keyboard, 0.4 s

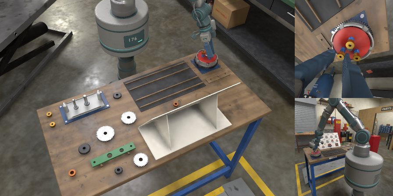R 350 990 1156, 34 92 -21, 30 11 95, 25. Base. Camera 1084, -1 77 64, 100 1 0

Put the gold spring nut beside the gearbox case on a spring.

> a2 f2 w2 i3 q5 j8
